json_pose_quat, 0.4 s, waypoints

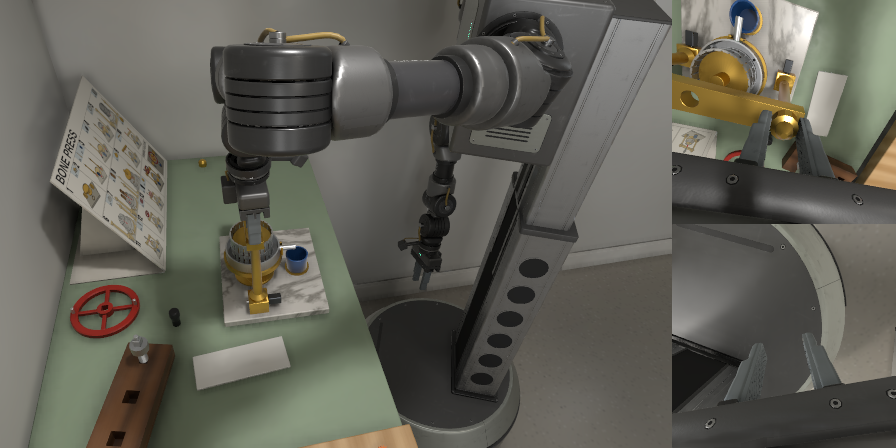R 83 -173 397, 3 24 -97, 47 -86 -19, 40. L 444 330 983, 0 0 -100, -42 91 0, 27. Base. Camera 219 936 1572, 10 -74 -66, -98 -18 6
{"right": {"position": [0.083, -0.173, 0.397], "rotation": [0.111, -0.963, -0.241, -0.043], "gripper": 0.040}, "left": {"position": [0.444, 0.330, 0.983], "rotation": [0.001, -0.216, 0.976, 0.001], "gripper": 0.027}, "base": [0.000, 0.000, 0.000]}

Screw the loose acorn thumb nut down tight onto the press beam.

{"left": {"rotation": [0.002, 0.195, 0.981, 0.001], "gripper": 0.000}}
